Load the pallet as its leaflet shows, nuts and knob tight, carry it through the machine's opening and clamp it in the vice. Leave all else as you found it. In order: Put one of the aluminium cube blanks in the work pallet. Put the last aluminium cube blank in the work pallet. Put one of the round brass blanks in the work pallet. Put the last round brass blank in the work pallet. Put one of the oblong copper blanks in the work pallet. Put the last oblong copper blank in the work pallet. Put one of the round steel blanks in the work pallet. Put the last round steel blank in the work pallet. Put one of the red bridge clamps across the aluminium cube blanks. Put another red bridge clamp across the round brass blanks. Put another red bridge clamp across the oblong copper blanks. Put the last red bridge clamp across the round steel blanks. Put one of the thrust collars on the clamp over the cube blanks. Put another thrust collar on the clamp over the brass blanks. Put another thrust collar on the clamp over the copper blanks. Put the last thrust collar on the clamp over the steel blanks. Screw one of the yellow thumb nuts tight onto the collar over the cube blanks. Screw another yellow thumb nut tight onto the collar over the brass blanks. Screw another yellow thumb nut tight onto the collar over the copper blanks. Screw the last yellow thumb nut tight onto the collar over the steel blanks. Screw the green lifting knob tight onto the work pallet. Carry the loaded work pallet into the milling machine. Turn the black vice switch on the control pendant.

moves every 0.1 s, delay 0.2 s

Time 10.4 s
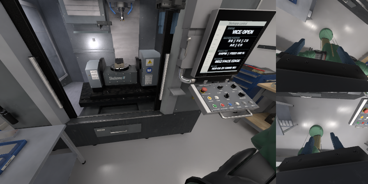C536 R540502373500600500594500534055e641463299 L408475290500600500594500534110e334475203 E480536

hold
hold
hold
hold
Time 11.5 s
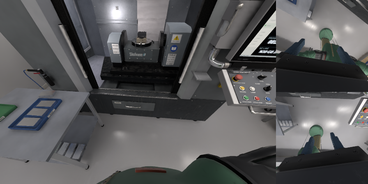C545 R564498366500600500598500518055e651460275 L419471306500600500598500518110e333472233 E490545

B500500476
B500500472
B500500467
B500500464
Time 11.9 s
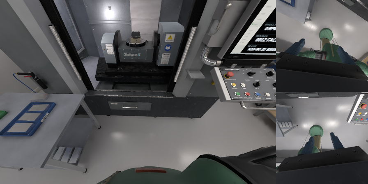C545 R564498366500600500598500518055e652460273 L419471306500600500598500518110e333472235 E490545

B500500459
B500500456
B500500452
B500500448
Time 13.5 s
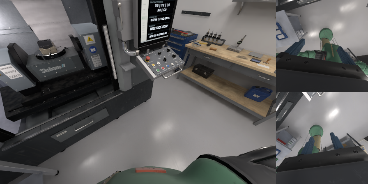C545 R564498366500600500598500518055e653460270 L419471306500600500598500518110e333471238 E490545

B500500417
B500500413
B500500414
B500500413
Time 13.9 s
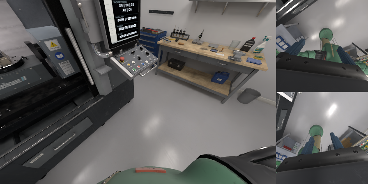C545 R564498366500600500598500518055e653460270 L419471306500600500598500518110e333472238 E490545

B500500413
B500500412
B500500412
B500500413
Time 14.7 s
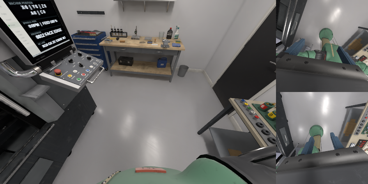C545 R564498366500600500598500518055e651460275 L419471306500600500598500518110e332472233 E490545

B500500416
B500500418
B500500419
B500500420
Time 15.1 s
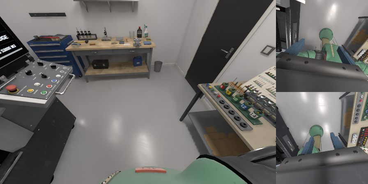C545 R564498366500600500598500518055e653460270 L419471306500600500598500518110e333471238 E490545

B500500423
B500500425
B500500428
B500500430
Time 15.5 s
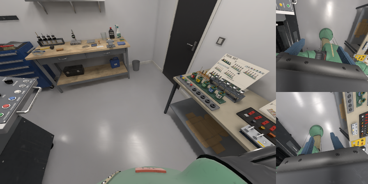C545 R564498366500600500598500518055e653460271 L419471306500600500598500518110e333471237 E490545

B500500432
B500500435
B500500439
B500500442
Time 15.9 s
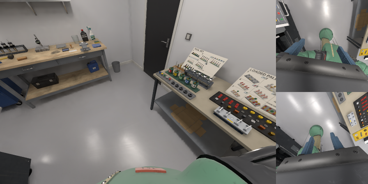C545 R564498366500600500598500518055e651460275 L419471306500600500598500518110e332472233 E490545

B500500445
B500500448
B500500452
B500500454
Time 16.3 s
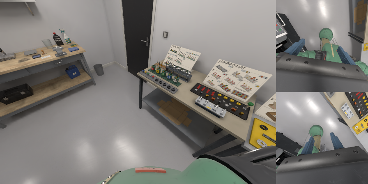C545 R564498366500600500598500518055e652460272 L419471306500600500598500518110e333472236 E490545

B500500459
B500500462
B500500467
B500500471
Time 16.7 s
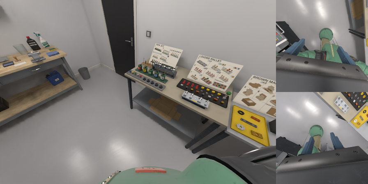C545 R564498366500600500598500518055e652460273 L419471306500600500598500518110e333472235 E490545

B500500476
B500500480
B500500484
B500500488
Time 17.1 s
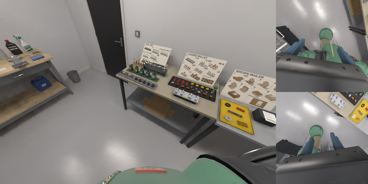C545 R564498366500600500598500518055e651460275 L419471306500600500598500518110e332472233 E490545

B500500492
hold
hold
hold
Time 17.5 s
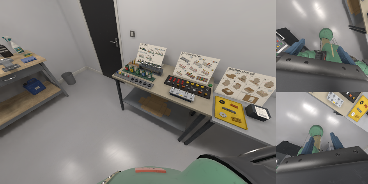C545 R564498366500600500598500518055e651460275 L419471306500600500598500518110e332472233 E490545

B501500499
B504501495
B509502488
B514502481
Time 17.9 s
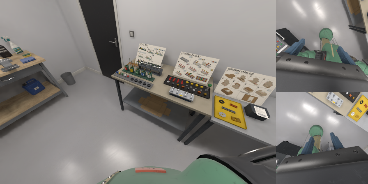C545 R564498366500600500598500518055e651460276 L419471306500600500598500518110e332472234 E490545

B518503475
B523504470
B528504463
B531504458
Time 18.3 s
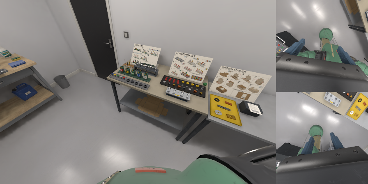C545 R563498367500600500598500518055e651460277 L419471307500600500598500518110e332472235 E490545

B534505454
B538505449
B539505447
B542505444
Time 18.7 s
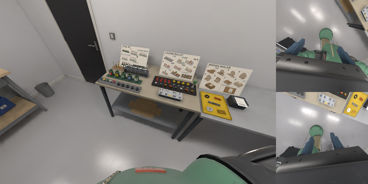C545 R564498366500600500598500518055e651460276 L419471306500600500598500518110e333472234 E490545

B543505443
B543506443
B543506442
B542505443
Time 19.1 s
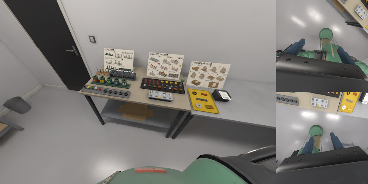C545 R564499366500600500598500518055e651460275 L419472306500600500598500518110e333472233 E490545

B540505446
B538505449
B536505452
B534504455
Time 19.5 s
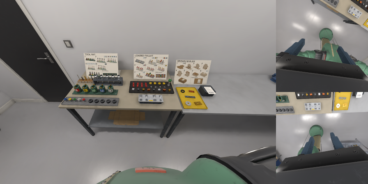C545 R564498365500600500598500518055e652460274 L419471306500600500598500518110e333471232 E490545

B529504460
B525504466
B521503472
B516502478
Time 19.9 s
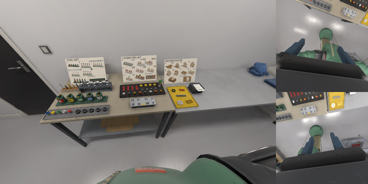C545 R564499365500600500598500518055e651460275 L419471306500600500598500518110e333471229 E490545

B511502484
B506501491
hold
hold
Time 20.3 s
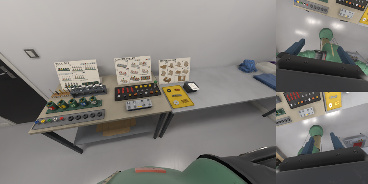C545 R564498365500600500598500518055e652460274 L420471305500600500598500518110e333471231 E490545

hold
hold
hold
hold
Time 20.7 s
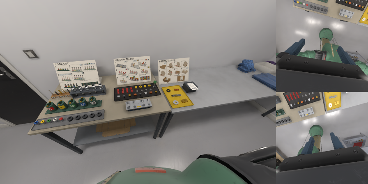C545 R564498365500600500598500518055e651460275 L419471306500600500598500518110e332472233 E490545

R501499499
R503499499502499500500
R505499500503499501500
R507499501503499501500e502502500
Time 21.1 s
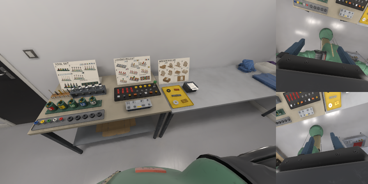C545 R564499366500600501598500518055e652460275 L419471306500600500598500518110e333472233 E490545

R510499503504498501500e502502499
R511500505506497500500e505504498
R513501507507497500500e507506498
R514501508507496501500e508507496
